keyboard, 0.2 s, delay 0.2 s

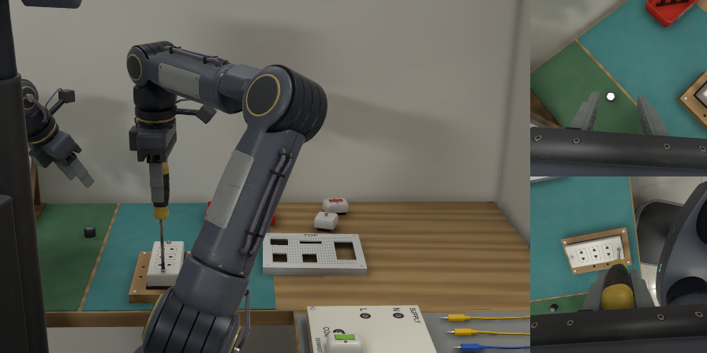R -179 522 1317, 0 100 0, -6 0 -100, 29. L -372 583 1549, 39 84 38, 70 0 -71, 50. Base. Camera 726, 0 35 94, 100 0 0

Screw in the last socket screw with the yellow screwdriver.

R> e25 x29
